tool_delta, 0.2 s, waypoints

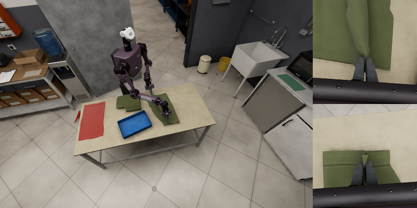R 77 1269 759, 20 92 -32, -95 11 -28, 5. L -116 1240 1140, 19 94 -28, -95 11 -29, 4. Base. Camera 1329, -3 79 61, 100 4 0

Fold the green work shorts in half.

R498505506500500500498 L494510515502497504496 B500500500
